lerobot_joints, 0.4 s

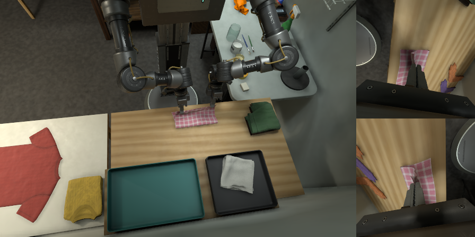R joints 60 3 -110 98 -74 -57 97, 400 -27 873, 41 3 -91, -91 1 -41, 2. L joints 63 22 -115 115 -63 -61 87, 392 151 886, 41 -4 -91, 91 0 41, 2. Torso joints 914. Base. Camera 829 -165 1831, -37 11 -92, 16 99 5
{"right_j1.pos": 60.0, "right_j2.pos": 2.6, "right_j3.pos": -110.2, "right_j4.pos": 98.0, "right_j5.pos": -73.7, "right_j6.pos": -56.8, "right_j7.pos": 96.7, "right_grip.pos": 2, "left_j1.pos": 63.5, "left_j2.pos": 22.4, "left_j3.pos": -114.8, "left_j4.pos": 114.8, "left_j5.pos": -63.3, "left_j6.pos": -60.5, "left_j7.pos": 86.8, "left_grip.pos": 2, "t1.pos": 914.1, "forward.pos": 0.0, "left.pos": 0.0, "turn_left.pos": 0.0}

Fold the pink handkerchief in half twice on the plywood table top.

{"right_j1.pos": 59.9, "right_j2.pos": 2.4, "right_j3.pos": -110.2, "right_j4.pos": 98.3, "right_j5.pos": -74.7, "right_j6.pos": -57.1, "right_j7.pos": 97.8, "right_grip.pos": 0, "left_j1.pos": 63.5, "left_j2.pos": 22.2, "left_j3.pos": -114.8, "left_j4.pos": 115.2, "left_j5.pos": -64.4, "left_j6.pos": -60.9, "left_j7.pos": 88.0, "left_grip.pos": 5, "t1.pos": 914.2, "forward.pos": 1.7, "left.pos": 0.0, "turn_left.pos": 0.0}
